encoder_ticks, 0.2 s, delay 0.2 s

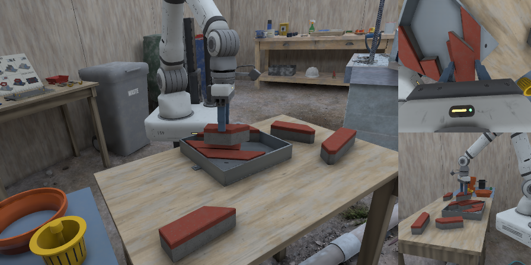R joints -36 14 118 -5 45 -45, 432 251 133, 8 -2 -100, 99 -9 8, 50. Torso joints 424. Base. Camera 1146 319 416, -90 -18 -39, -17 98 -7
1641,2208,3385,1990,2563,1533,50,424,0,0,2048

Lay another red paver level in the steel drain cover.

1522,2263,3308,1958,2577,1659,38,424,0,0,2048
